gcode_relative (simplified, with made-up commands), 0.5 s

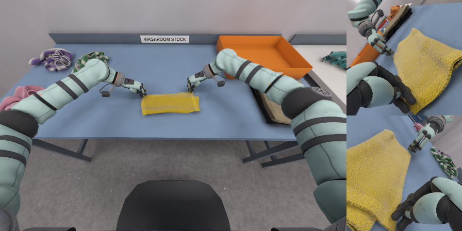R 616 -93 825, 1 10 -99, 8 99 10, 0, tips 11 52 100, 18 37 104, 4 31 101. L 574 159 827, 3 -20 -98, -13 97 -20, 0, tips 11 -60 95, 17 -37 101, 4 -34 99. Base. Head 0 46. Camera 185 0 1274, 52 0 -85, 0 -100 0

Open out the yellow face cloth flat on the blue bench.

T1 G91 G1 X-1.4 Y1.8 Z24.6 A-0.2 B0.0 C-5.0 S0.0
T1 M100 (thumb) -5.4 -40.2 21.7
T1 M100 (index) 3.8 26.8 16.3
T1 M100 (middle) -1.9 17.1 7.6
T2 G91 G1 X2.1 Y-2.7 Z24.0 A0.9 B0.0 C5.1 S0.0
T2 M100 (thumb) -3.3 22.1 15.0
T2 M100 (index) 0.9 -10.9 8.4
T2 M100 (middle) 0.1 -6.1 4.4
